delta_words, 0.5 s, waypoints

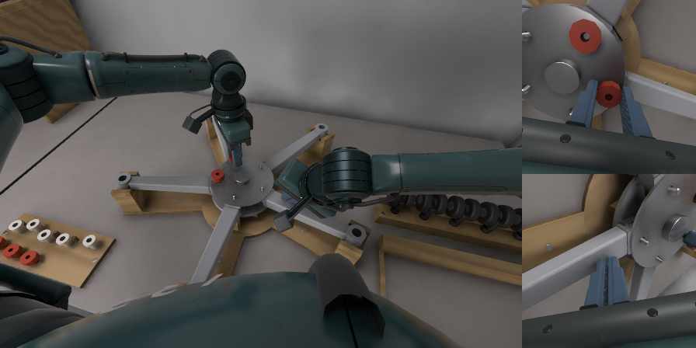R 59 423 305, -26 85 45, -80 -45 39, 2. L -64 417 420, 0 100 0, -41 0 91, 29. Base. Head 15 49. Camera 526, 0 75 66, 100 0 0

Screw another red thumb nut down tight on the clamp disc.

R right 1 down 16 tipnear 1 tipright 1 open 4 L left 1 down 1 away 2 cw 68 tipright 1 close 12 B500500500
